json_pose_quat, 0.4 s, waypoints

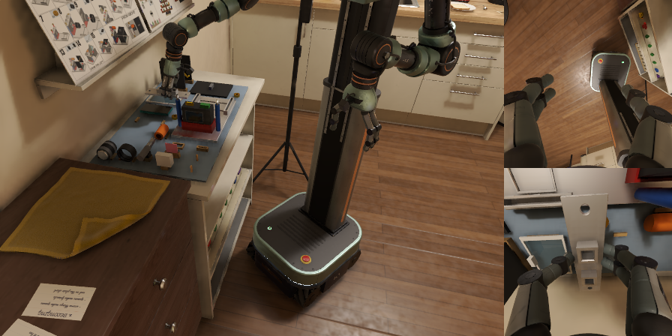R 372 -507 113, 12 -16 -98, 79 62 -1, 37, tips 0 -27 145, 12 27 147, -12 27 146. L 252 251 254, 0 0 -100, 0 -100 0, 100, tips 0 60 146, 12 -58 147, -12 -58 147. Base. Camera 992 671 789, -52 -57 -63, -75 66 2
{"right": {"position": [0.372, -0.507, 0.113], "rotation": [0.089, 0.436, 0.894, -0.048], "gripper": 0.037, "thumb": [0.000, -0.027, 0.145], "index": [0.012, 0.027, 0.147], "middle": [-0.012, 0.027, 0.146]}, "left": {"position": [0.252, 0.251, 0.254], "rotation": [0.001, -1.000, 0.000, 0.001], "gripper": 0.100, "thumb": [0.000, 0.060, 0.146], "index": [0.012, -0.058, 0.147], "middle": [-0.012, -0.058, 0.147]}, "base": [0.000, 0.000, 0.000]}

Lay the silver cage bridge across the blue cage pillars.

{"right": {"position": [0.349, -0.447, 0.177], "rotation": [0.087, 0.436, 0.894, -0.046], "gripper": 0.024, "thumb": [0.000, 0.007, 0.129], "index": [0.012, -0.003, 0.136], "middle": [-0.012, -0.001, 0.136]}, "left": {"rotation": [0.000, -1.000, 0.000, 0.001], "thumb": [0.000, 0.059, 0.145]}}
